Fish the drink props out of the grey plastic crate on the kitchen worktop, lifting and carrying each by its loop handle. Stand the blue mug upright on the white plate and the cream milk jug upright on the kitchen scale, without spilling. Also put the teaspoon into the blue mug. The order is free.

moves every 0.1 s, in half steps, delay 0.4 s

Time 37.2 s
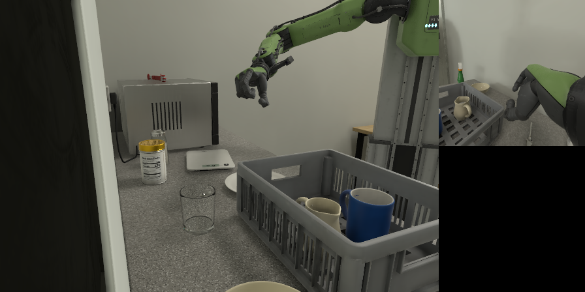C516 R525521436505572431430453446009t517529605i518563605m506543572r490540565e561481550

R521536407494528482500
R526540401501524479500
R528540399510520477500
R532540404517514476500
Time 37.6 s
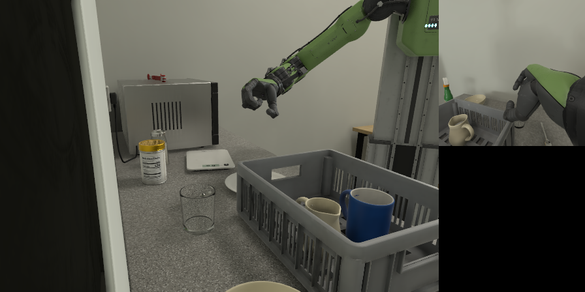C516 R527526423496561421418453468018t517524607i517570607m506543574r490540566e575509538

R534542410523508477500
R535546422528502481500
R534546436526498485500
R525544455521496488500
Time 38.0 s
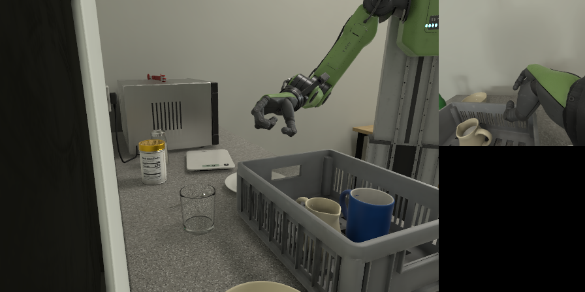C516 R533534402495566425408468479018t517524607i517570607m506543574r490540566e589522510

R516540472515496493500
R509528485509496498500
hold
R500502500
